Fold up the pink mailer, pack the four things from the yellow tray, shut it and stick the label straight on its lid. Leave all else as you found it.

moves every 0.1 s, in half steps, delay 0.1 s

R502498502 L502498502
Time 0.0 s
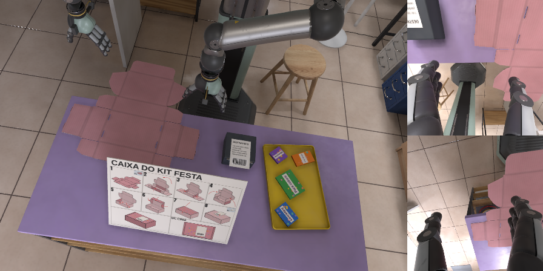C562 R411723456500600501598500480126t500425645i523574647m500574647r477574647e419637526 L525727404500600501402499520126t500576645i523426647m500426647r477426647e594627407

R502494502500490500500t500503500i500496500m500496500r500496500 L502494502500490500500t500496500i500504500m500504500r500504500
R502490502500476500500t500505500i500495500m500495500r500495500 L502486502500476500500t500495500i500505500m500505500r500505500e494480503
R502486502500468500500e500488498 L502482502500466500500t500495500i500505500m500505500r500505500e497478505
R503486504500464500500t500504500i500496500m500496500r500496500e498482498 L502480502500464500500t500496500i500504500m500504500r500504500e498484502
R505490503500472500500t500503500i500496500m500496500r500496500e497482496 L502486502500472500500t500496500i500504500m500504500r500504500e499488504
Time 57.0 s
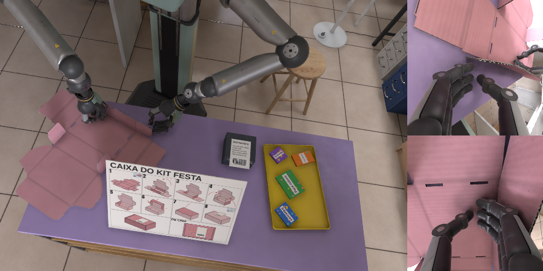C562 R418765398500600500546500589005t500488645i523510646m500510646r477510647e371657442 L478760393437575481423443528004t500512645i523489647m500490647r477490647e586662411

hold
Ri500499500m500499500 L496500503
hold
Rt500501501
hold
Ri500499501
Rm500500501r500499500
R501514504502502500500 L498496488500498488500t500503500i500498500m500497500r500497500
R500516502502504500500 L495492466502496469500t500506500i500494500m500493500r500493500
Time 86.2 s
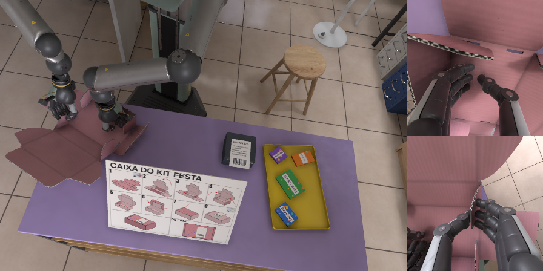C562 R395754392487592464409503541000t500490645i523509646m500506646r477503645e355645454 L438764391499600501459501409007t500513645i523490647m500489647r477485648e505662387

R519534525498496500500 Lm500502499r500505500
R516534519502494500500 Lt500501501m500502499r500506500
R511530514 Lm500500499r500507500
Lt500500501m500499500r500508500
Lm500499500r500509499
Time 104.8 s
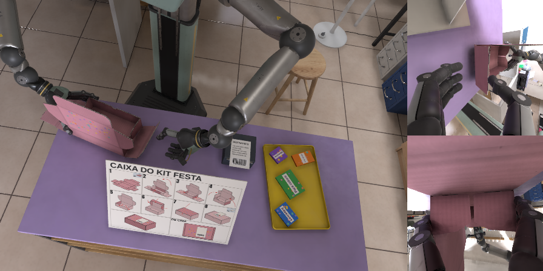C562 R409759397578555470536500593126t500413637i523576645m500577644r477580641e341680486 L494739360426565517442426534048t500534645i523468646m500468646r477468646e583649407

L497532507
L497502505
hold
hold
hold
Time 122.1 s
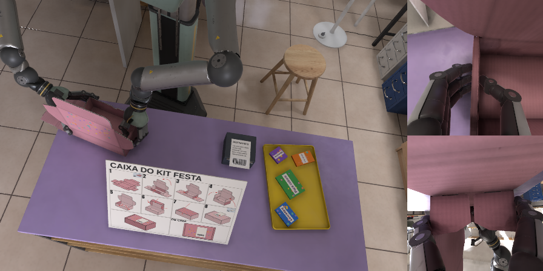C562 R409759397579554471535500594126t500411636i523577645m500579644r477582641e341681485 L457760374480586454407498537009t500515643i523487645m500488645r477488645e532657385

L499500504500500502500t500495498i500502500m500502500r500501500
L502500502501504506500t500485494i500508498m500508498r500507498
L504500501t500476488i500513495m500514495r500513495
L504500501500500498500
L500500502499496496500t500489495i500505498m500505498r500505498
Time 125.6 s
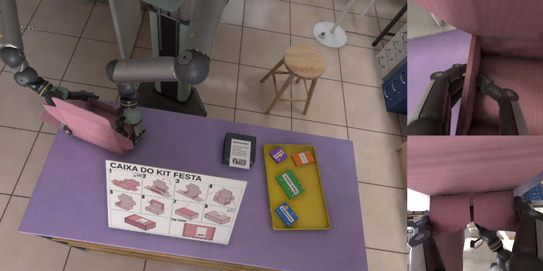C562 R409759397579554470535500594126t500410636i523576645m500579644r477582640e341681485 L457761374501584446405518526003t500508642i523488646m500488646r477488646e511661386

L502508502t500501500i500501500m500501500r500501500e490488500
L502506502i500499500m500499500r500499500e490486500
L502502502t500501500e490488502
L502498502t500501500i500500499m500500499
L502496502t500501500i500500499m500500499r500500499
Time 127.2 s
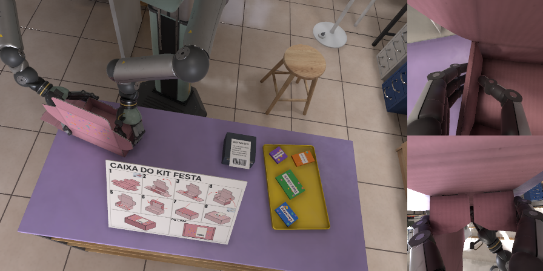C562 R409759397578554470536500593126t500410636i523576645m500579644r477582640e341681486 L455759371495581442405514527013t500514642i523484646m500484646r477484646e511656386

L494492479485506515500
L496494480484506513500
L497496484486506511500t500498499
L498500488489504508500
L500504492493502505500t500498499
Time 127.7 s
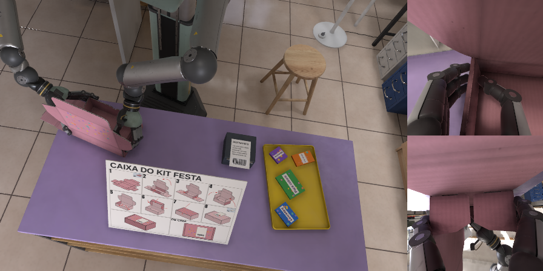C562 R409759397578554470536500593126t500410636i523576645m500579644r477582640e341681486 L453758366485573434405507530012t500513642i523484646m500483646r477484646e515656385

L502508498
L502506502
hold
Lt500499500
hold
Lt500507504i500500501m500499501r500500501
L502500502500502502500i500503501m500503501r500503501
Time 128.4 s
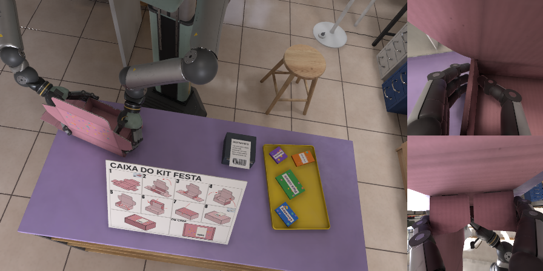C562 R409759397578554470536500593126t500410636i523576645m500579644r477582640e341681486 L453759365483571432405506531012t500513642i523484646m500483646r477484646e516656385

L504500501r500504501e522506496
L504500501501502504500i500505500m500504500r500505500e526508499
L504502501503504504500i500501499m500505500r500501499e529504501
Lm500505500
L502502502t500496499i500502499m500501500r500503499
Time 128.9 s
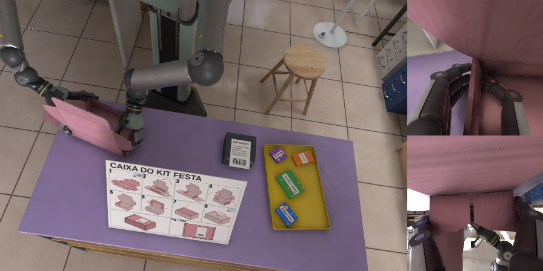C562 R409759397578554470536500593126t500410636i523576645m500579644r477582640e341681486 L454759365480572433406504533015t500519645i523486647m500486647r477487647e521657385

L500504502t500491497i500505499m500502499r500506499
L500506502t500487495i500507498m500504497r500508498
L500506502t500488495i500507498m500506497
L500508502i500507498m500506498r500508498
L501508504i500507498r500507497
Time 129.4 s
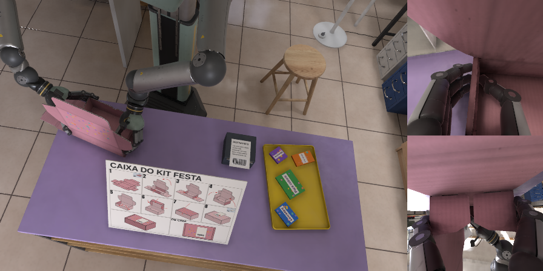C562 R409759397578554470536500593126t500410636i523576645m500579644r477582640e341681486 L454760365480572433406504533008t500514644i523489646m500489646r477489646e522658385

L501508504t500492497
hold
L499510504
hold
hold
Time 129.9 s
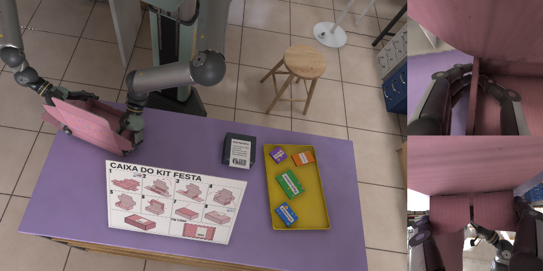C562 R409759397578554470536500593126t500410636i523576645m500579644r477582640e341681486 L454760365480572433406504533007t500514643i523489646m500489646r477490646e522658385

L499508504t500494498i500505499m500504499r500505499
Lt500501500i500500501m500500501r500500501
L501506504500502502500t500493498i500504499m500504499r500504499
Lt500486494i500509496m500509496r500509496e514508499
Lt500483492i500511495m500511495r500511495
L501506504498500500500t500484492i500512495m500511495r500512495e510520500
L501508504498498498500t500485493
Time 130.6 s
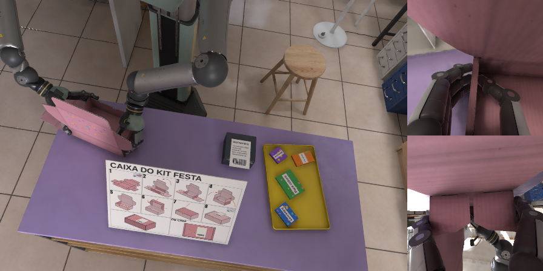C562 R409759397578554470536500593126t500410636i523576645m500579644r477582640e341681486 L454761365480572434406504533005t500512643i523489646m500489646r477489646e524659385

L501510504498498498500
L499510504498498498500m500510496
L499512504
L499512504498500500500
L501512504498500500500
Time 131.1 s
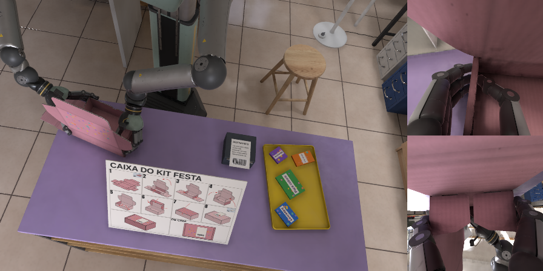C562 R409759397578554470536500593126t500410636i523576645m500579644r477582640e341681486 L454761365483572433405506531004t500511643i523490646m500490646r477490646e523663385

hold
Ri500489504r500499501
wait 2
L499512504t500492496i500505498m500505498r500505498
Lt500501500i500501500m500501500r500501500
Li500499500m500499500r500499500
Lt500501500
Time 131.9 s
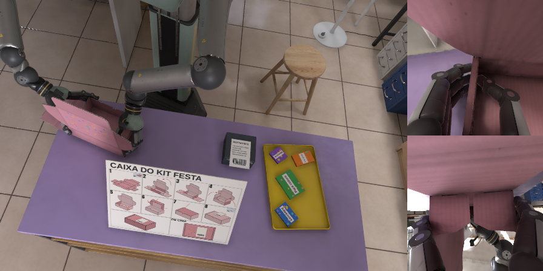C562 R409759397578554470536500593126t500410636i523576645m500579644r477582641e341681486 L454761365483572432405506530005t500511643i523489646m500489646r477489646e523663385

Lt500501500i500500499m500500499r500500499
L501508504t500501500m500500499
Lt500504500i500497500m500497500r500497500
Lt500504500i500497500m500497500r500496500
Lt500504500i500497500m500497500
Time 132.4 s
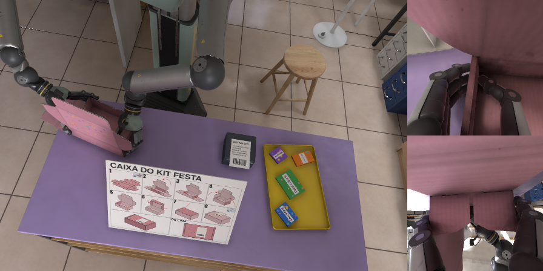C562 R409759397578554470536500593126t500410636i523576645m500579644r477582641e341681486 L453762365483572433405506530011t500514643i523486646m500486646r477487646e522664385

Li500499500m500499500
Lt500508501i500495500m500495500r500491501
Lt500509501r500490501
Lt500510502m500496501r500489502
Lt500509502i500497501m500497501r500488503
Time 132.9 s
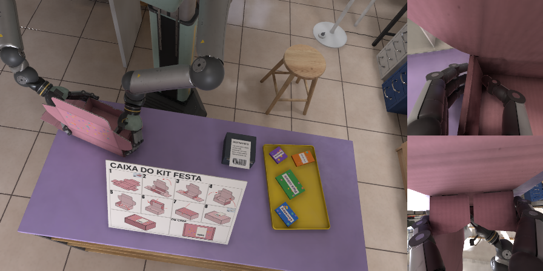C562 R409759397578554470536500593126t500410636i523576645m500579644r477582641e341681486 L453762365483572433405506530024t500523644i523481646m500481646r477482645e522664386

L507502503
L507498503i500498500m500498500r500489503
L504494501t500501500
L504486499t500499500
L502476500t500498500r500501500
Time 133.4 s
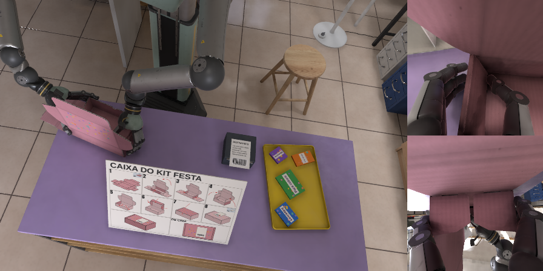C562 R409759397578554470536500593126t500410636i523576645m500579644r477582641e341681486 L453761365483572432405506530036t500531646i523478647m500477647r477471647e522664386

L502472502t500497500r500506499
L500474502t500496499r500507499
L500480502t500495499
L502488502
Lt500496499
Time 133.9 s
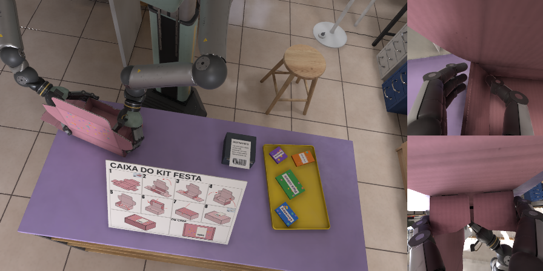C562 R409759397578554470536500593126t500410636i523576645m500579644r477582641e341681486 L453755365483572432405506531034t500528645i523477646m500477647r477476647e524661385

Lt500496500
hold
hold
Lt500497499
Lt500497499
